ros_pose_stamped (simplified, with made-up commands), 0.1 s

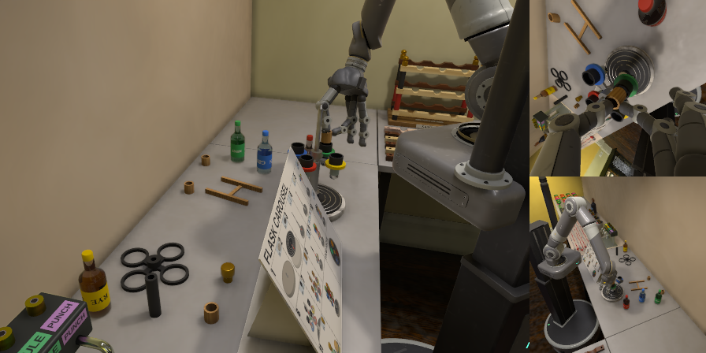R 460 117 230, -21 44 -87, -11 -90 -42, 9, tips 0 -20 174, 30 94 176, 0 12 175, -30 94 177. Base. Camera -480 758 660, 80 -37 -47, -40 -91 3
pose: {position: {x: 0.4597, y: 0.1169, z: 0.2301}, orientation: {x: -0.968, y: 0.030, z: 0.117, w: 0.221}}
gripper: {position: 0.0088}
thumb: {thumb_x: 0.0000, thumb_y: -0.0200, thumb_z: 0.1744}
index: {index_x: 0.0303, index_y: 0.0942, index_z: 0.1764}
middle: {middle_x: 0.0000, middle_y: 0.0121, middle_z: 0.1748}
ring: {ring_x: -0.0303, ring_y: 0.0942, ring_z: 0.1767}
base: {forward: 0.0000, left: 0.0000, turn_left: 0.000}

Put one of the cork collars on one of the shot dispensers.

pose: {position: {x: 0.4592, y: 0.1165, z: 0.2265}, orientation: {x: -0.968, y: 0.031, z: 0.117, w: 0.221}}
gripper: {position: 0.0000}
thumb: {thumb_x: 0.0000, thumb_y: -0.0047, thumb_z: 0.1681}
index: {index_x: 0.0303, index_y: 0.0943, index_z: 0.1764}
middle: {middle_x: 0.0000, middle_y: -0.0074, middle_z: 0.1656}
ring: {ring_x: -0.0303, ring_y: 0.0941, ring_z: 0.1767}
base: {forward: 0.0001, left: 0.0000, turn_left: 0.000}
